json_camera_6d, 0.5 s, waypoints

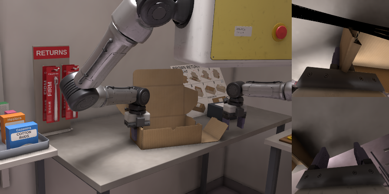R 405 134 1499, -4 97 23, 94 -5 35, 70. L -38 163 1331, -4 97 23, 93 -5 35, 9. Base. Camera 496, 4 -97 -23
{"right": {"position": [0.405, 0.134, 1.499], "rotation": [-0.352, -0.226, 0.908, 0.935, -0.047, 0.351], "gripper": 0.070}, "left": {"position": [-0.038, 0.163, 1.331], "rotation": [-0.354, -0.226, 0.907, 0.934, -0.047, 0.353], "gripper": 0.009}, "base": [0.000, 0.000, 0.000]}

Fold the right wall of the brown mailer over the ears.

{"right": {"position": [0.366, 0.155, 1.487], "rotation": [-0.352, -0.225, 0.908, 0.935, -0.048, 0.351], "gripper": 0.070}, "left": {"position": [-0.039, 0.172, 1.332], "rotation": [-0.354, -0.228, 0.907, 0.935, -0.048, 0.352], "gripper": 0.006}, "base": [0.000, 0.000, 0.000]}
